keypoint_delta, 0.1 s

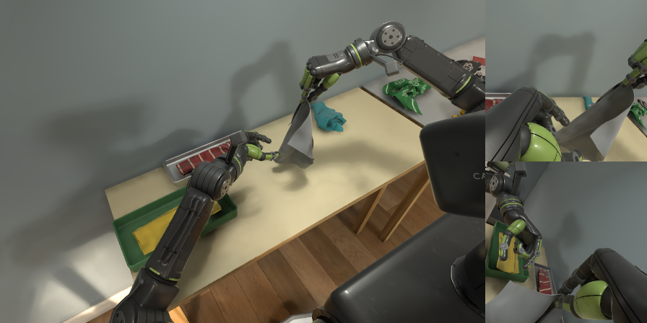R 156 444 623, -38 93 -4, -92 -38 -9, 0, tips 15 42 126, 17 54 126, 6 45 63, -10 43 56, -22 42 51. L 61 522 527, 84 43 32, 34 3 -94, 21, tips 15 -22 124, 15 -72 126, 6 -44 74, -10 -40 66, -21 -39 60. Base. Camera 1515, -2 74 68, 100 2 0

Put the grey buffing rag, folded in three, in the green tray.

R500500500t501514495i502485494m500500501r499500500l501499500 L512500507499500504502500496t499500500i500500500m500500499r500500500l501500500 B500500500
